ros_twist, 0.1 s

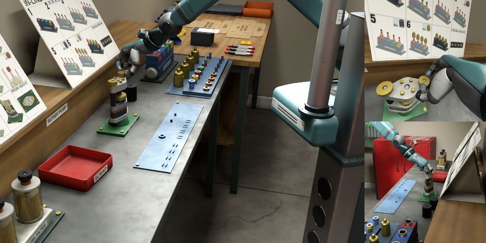R 446 585 968, -17 44 -88, 93 37 0, 14, tips 17 27 107, 17 66 108, 6 45 63. Base. Camera -978 821 1472, 86 -27 -42, -29 -96 3

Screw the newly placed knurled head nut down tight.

twist: {linear: {x: 0.000, y: 0.000, z: 0.000}, angular: {x: 0.00, y: 0.00, z: 0.00}}
gripper: {position: 0.000}
thumb: {thumb_x: 0.000, thumb_y: 0.000, thumb_z: 0.000}
index: {index_x: 0.000, index_y: 0.000, index_z: 0.000}
middle: {middle_x: 0.000, middle_y: 0.000, middle_z: 0.000}
cmd_vel: {linear: {x: 0.000, y: 0.000}, angular: {z: 0.00}}
